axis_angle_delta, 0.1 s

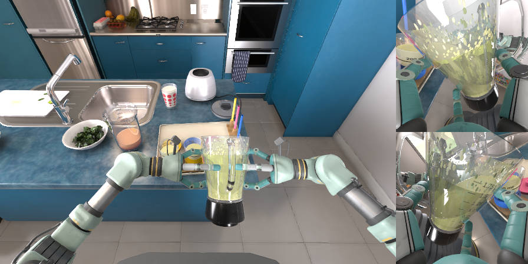R 470 -136 147, 17 96 -21, 52 -27 -81, 122, tips 0 -75 146, 55 46 144, -42 44 145. L 473 -36 142, 9 -98 -19, -54 -21 81, 120, tips 0 76 146, 50 -46 145, -44 -41 145. Base. Head 0 43. Camera 111 -2 644, 73 0 -69, 0 -100 0

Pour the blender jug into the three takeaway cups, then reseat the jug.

right position: -0.3 1.4 0.6; rotation: 0.78 0.01 0.63 2.1; gripper: 10.7; thumb: 0.0 0.8 0.2; index: -0.4 -1.7 0.3; middle: -0.1 -1.9 0.2
left position: -0.3 -1.3 0.9; rotation: -0.86 0.29 -0.43 1.9; gripper: 10.5; thumb: 0.0 -0.8 0.2; index: 0.0 1.7 0.3; middle: 0.0 1.6 0.2
base: 0.0 0.0 0.0
